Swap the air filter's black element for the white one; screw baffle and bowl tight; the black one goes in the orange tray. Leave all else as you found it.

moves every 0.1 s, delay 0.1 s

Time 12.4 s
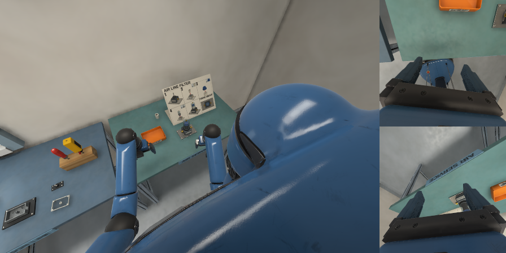C553 R524687354496597525401499487094e535653263 L439680334507599513595490531094e446642250

hold
R494499498500505502500 L493500498501498501500
R485498495500512505500 L482500495502494503500
R474497491499521509500 L469499488504490505500
R462497486498530513500 L458498479505487506500
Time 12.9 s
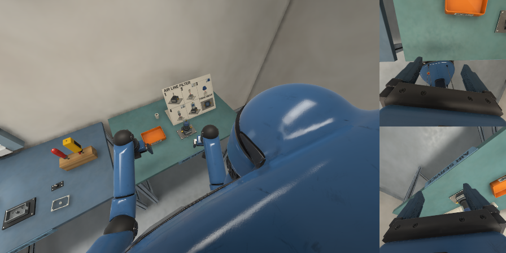C553 R519687352494597525400494500094e536653262 L434680333503599516593492537094e445642248

R456496482497534514500 L454497472505484507500
R455496479496534515497 L456497467505484507500
R456497478495532515500 L459496463504484507500
R457497477494531515495 L463496460503484507500
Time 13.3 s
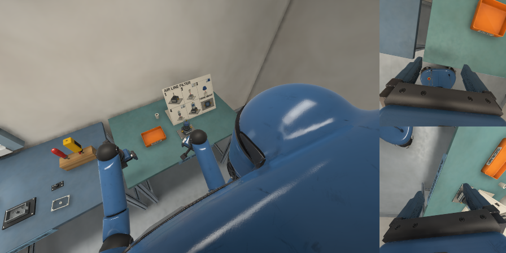C553 R501686345487596525416476549094e540653261 L414679320488597523582497557094e443648237

R457497475493530515500 L466495458503485506500
R458497474492528514497 L468495456503485506500
R458497473491527513500 L469495455503485506500
R458497472491526513500 L471494454503486506500
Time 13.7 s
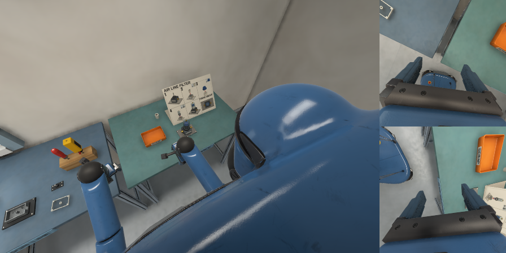C553 R482684333478595523452469582086e544652262 L399676301474594523567500574094e444652222

R459498470491525512500 L472494453503487506500
R460498470490524512495 L474494452503487505500
R461497470489522512500 L475494452503487505500
R462497469489521511500 L476494452503487505500
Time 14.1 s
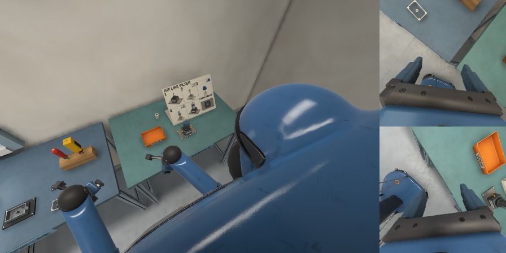C553 R464683321469593520492477597081e546653267 L387674280462590522550500586094e450654209

R468498473490518509500 L480494458502489505500
R476499480492513507500 L486495468501491504500
R486499488495507504500 L491497481501495502500
L497500493500498501500
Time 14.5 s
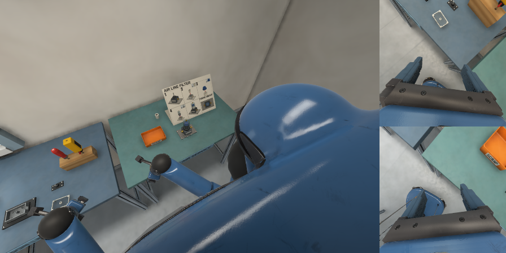C553 R451683310463592516517490598081e544653271 L380671263454587518537500593094e456654201

L500500499
hold
R500500500
B501499499
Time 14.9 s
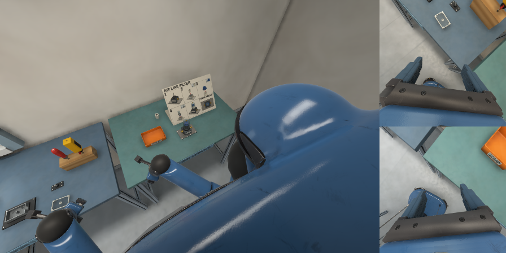C553 R451683309463591515518491598081e543654271 L379671262453587518536500593094e457654199

B505496494
B511493489
B517489484
B521485479
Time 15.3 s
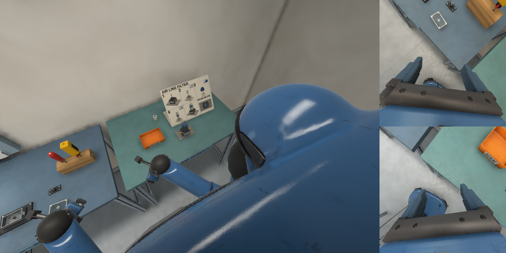C553 R451682310462591516518490598081e543654272 L379671263453587518536500593094e457654200

B525482474
L500500503 B529479470
B532477466
B534475463
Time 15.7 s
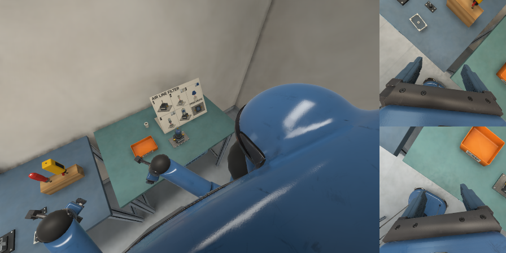C553 R451683309463591515518491598081e543654270 L379671263453587518536500593094e458654197

B536474462
B538472461
R500500501 B539472460
B538472460
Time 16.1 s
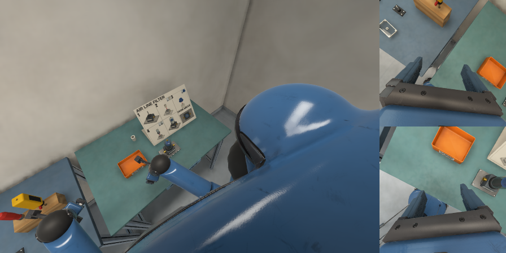C553 R451683310463591516518491598081e543654269 L379671263453587518536500593094e458654197

B537473461
B535474462
B533476465
B530479469
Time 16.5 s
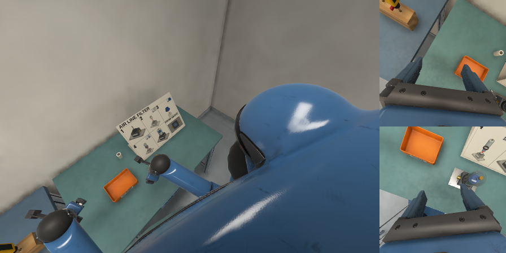C553 R451683309463591515518491598081e543653269 L379671262453587518536500593094e458654196

B527481472
B522484476
B518488482
B513492487
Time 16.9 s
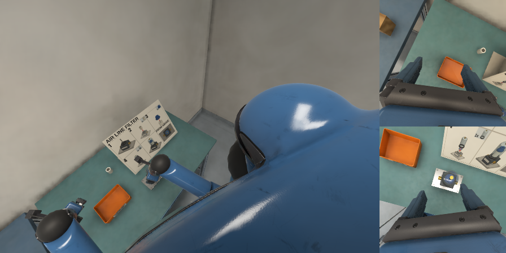C553 R451683309463591515518491598081e543653269 L379671262453587518536500593094e457654197

B507495492
hold
hold
hold
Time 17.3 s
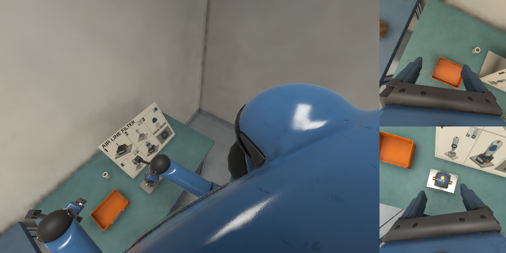C553 R451683309462591515518491598081e543654271 L379671262453587518536500593094e457654200

hold
hold
hold
hold
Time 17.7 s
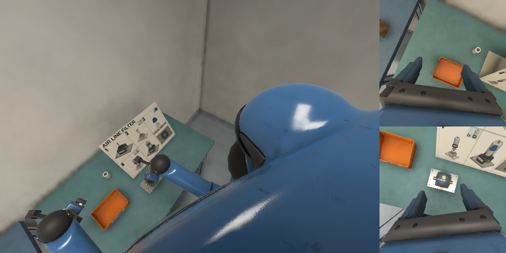C553 R451683309463591515518491598081e543654271 L379671262453587518536500593094e457654200

hold
hold
R495503501498500494500
R489506504495500488500
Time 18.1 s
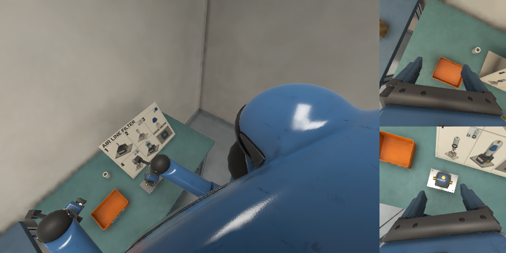C553 R451683309464592515518491598081e543654271 L379671263453587518536500593094e457654200

R485507507493500484500
R485509507493500483496
R486513506493500484500
R489518504494500486489
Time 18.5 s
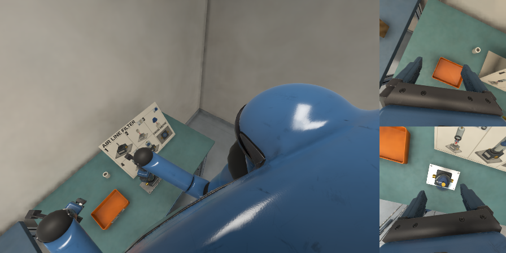C553 R445687312486599506516497599081e525654278 L379671262453587518536500593094e457654199

R494524502496500491500
R498529501498500495484
R500531501
R500531500500500500496
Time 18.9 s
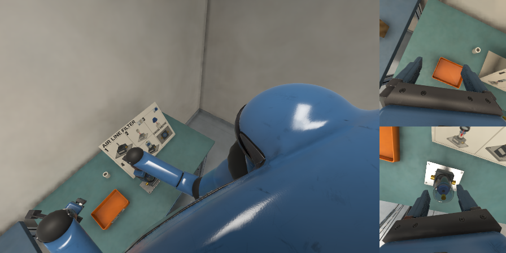C553 R442699313499600500516500599064e515652283 L379671262453587518536500593094e457654200

R501528500500500500500
R500521500
R500511500
hold
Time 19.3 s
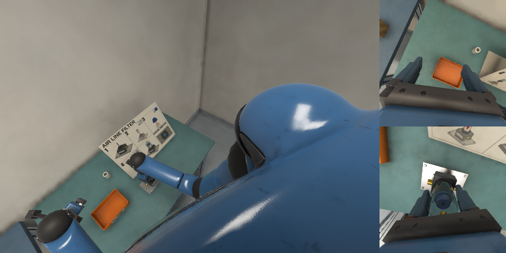C553 R442710313500600500516500599060e516652282 L379671262453587518536500593094e457654200

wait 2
R500500500
R500500500500500500497
hold
R500500501500500499460
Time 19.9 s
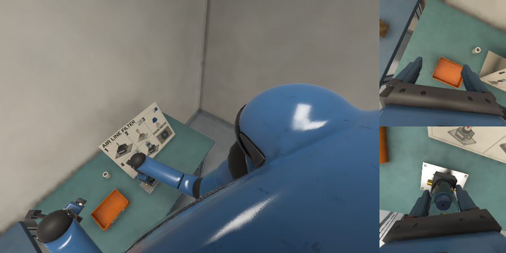C553 R442710313500600500516500599060e516652282 L379671262453587518536500593094e457654200

R500500501500500499460
R500499500500500500460
R500499500500500500490
R500499500500496500490
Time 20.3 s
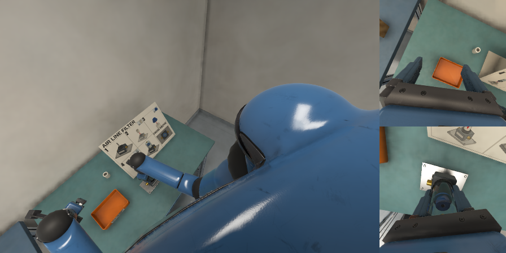C553 R442710313500600500516500599049e516652283 L379671262453587518536500593094e457654200

R500499500500477500490
R500499500500456500500
R500499500500446500500
R500499500500445500500
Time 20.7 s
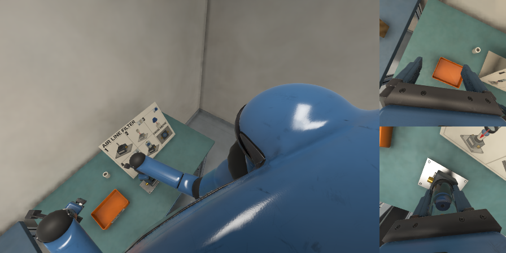C553 R442710313500600500483500598049e516652283 L379671262453587518536500593094e457654200

R500499500500446500500
R500499500500446500500
R500499500500445500500
R500499500500445500500
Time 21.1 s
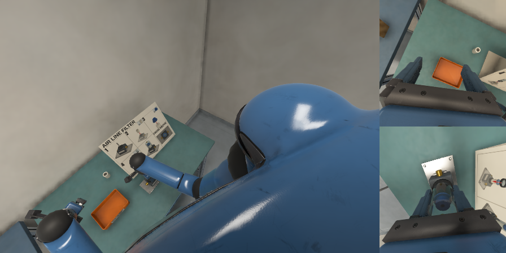C553 R442710313500600500415500553049e516652282 L379671262453587518536500593094e457654200

R499499501500446500500
R499499501500446500500
R499499501500446500500
R499499501500445500500
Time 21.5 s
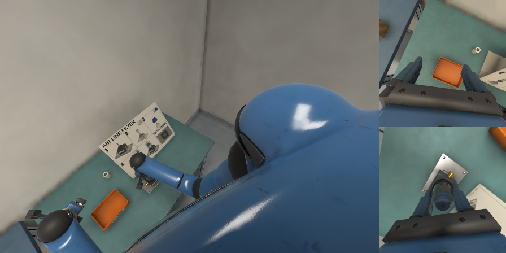C553 R442710313500600500404500473049e516652283 L379671263453587518536500593094e457654200

R499499501500445499500
R499499500500446499500
R499499500500446499500
R499499500500446499500
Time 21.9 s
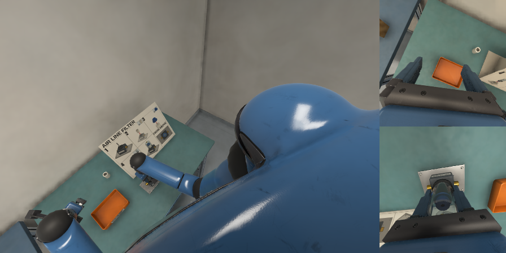C553 R442710313500600500455500411049e516652282 L379671262453587518536500593094e457654200

R499499500500446499500
R499499500500445499500
R499499500500445499500
R499499500500446500500
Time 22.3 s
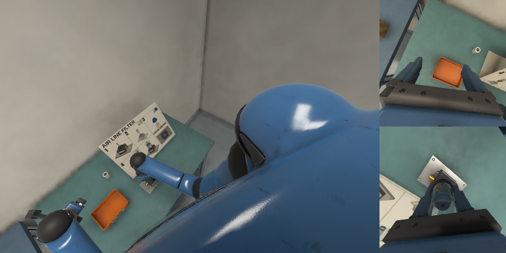C553 R442710313500600500536500407049e516652282 L379671262453587518536500593094e457654200

R499499500500446500500
R499499499500446500500
R499499499500445500500
R499499499500445500500
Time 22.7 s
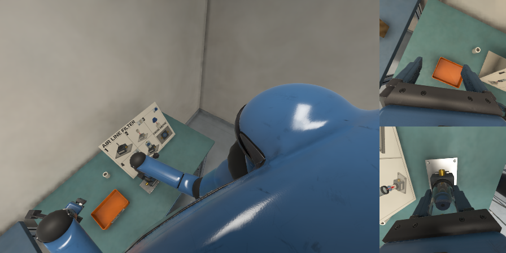C553 R442710313500600500593500464049e516652282 L379671262453587518536500593094e457654200

R499499499500446500500
R499499499500446500500
R499499499500445500500
R500499499500449500510
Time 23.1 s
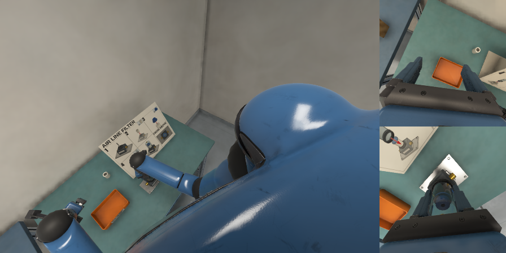C553 R442709313500600500590500544049e515652282 L379671262453587518536500593094e457654200

R500499499500468500500
hold
R500499499500498500500
hold
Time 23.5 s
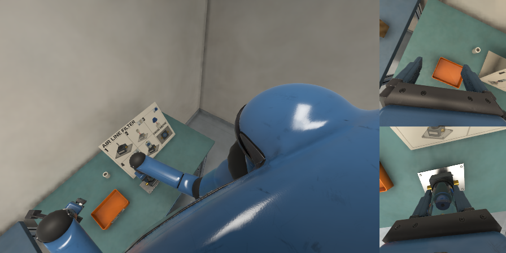C553 R442709313500600500558500582056e516652282 L379671262453587518536500593094e457654200

R500500500
hold
hold
hold
R501500500500523500500
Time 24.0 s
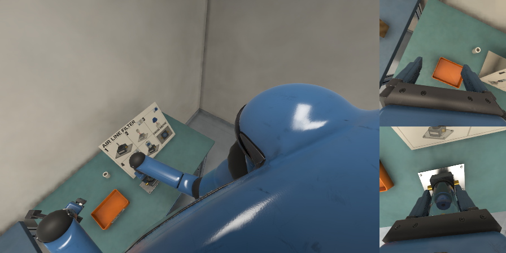C553 R442709313500600500557500582059e515652283 L379671262453587518536500593094e457654200

R501500500500546500500
R500500500500554500500
R500500500500554500500
R500500500500554500500
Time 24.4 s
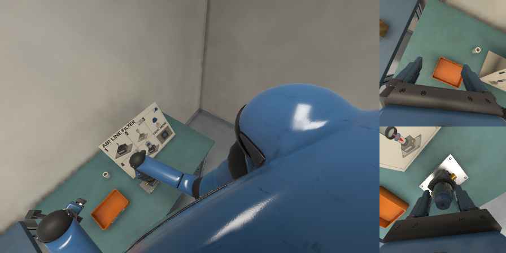C553 R442709313500600500595500530059e516652283 L379671262453587518536500593094e457654200

R500500500500555500500
R500499500500555500500
R500499500500554500500
R500500500500554499500
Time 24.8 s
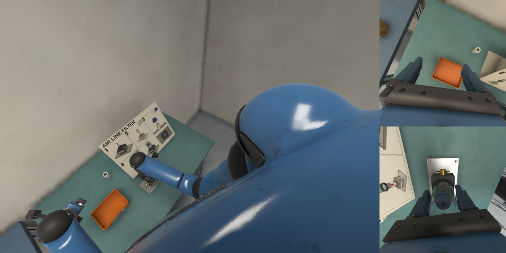C553 R442709313500600500586500449059e516652283 L379671262453587518536500593094e457654200

R500500500500554499500
R500500499500554500500
R500500499501554500500
R500499500500554500500
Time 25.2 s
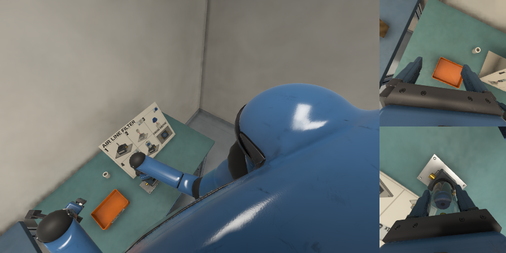C553 R442709313500600500521500402059e516652283 L379671262453587518536500593094e457654200

R500499500500555500500
R500500500500555500500
R500500500500554500500
R500500500500554500500
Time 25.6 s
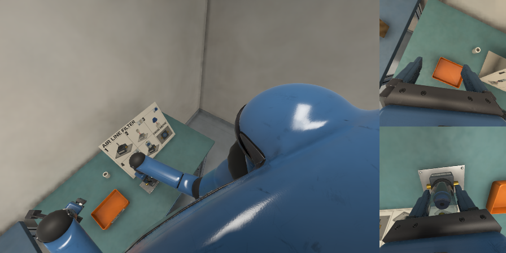C553 R442709313500600500441500419059e515652283 L379671262453587518536500593094e457654200

R500500500500554500500
R501500500500554500500
R501499500500554500500
R500499500500554500500
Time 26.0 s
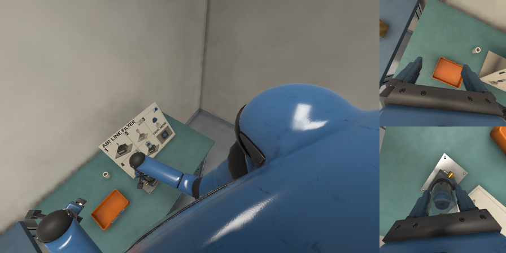C553 R442709313500600500401500489059e515652283 L379671262453587518536500593094e457654200

R500500500500550500460
R500500500500531500460
R500500500500506500460
R500500500500477500460
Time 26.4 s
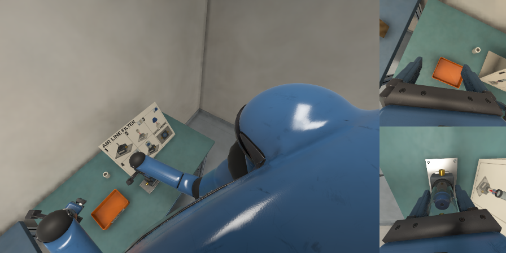C553 R442709313500600500411501545051e515652283 L379671262453587518536500593094e457654200

R499500500500455500490
R499500500500447500490
R499500500500446500490
R499500500500446500500
